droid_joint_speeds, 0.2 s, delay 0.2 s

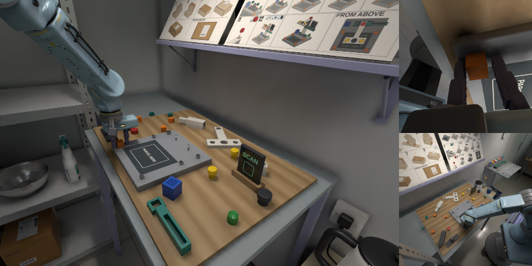R joints -13 32 -11 107 -4 49 -65, 544 38 50, 0 0 -100, 76 -65 0, 31. Torso joints 463. Camera 43 -358 392, 87 19 -44, 24 -97 5

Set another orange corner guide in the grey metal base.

[-0.01, -0.14, -0.02, -0.09, -0.13, 0.26, -0.04, 0.56, 0.000]
